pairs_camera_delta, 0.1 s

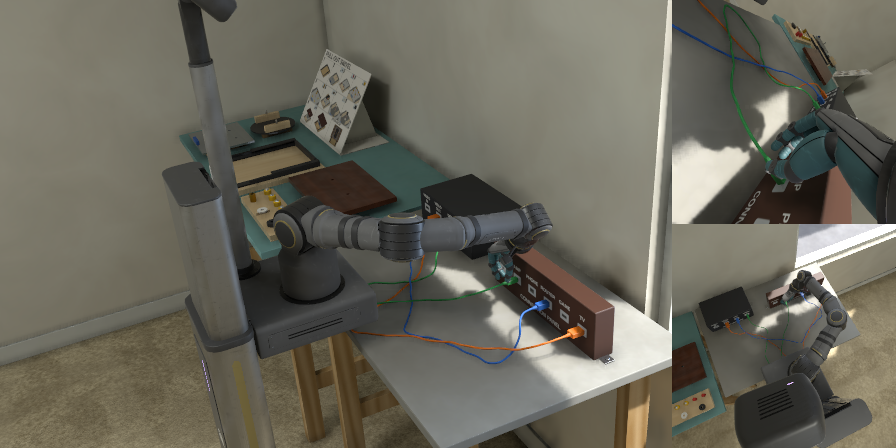R 389 120 1850, 20 84 50, -51 -35 78, 12, tips 13 25 105, 20 50 106, 5 50 107. Base. Camera 1080, -12 -88 -46

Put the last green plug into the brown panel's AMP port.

position x=-30 y=-25 z=-24 grip=+17 thumb thumb_x=+0 thumb_y=-10 thumb_z=+0 index index_x=+0 index_y=+11 index_z=+0 middle middle_x=+0 middle_y=+12 middle_z=-1
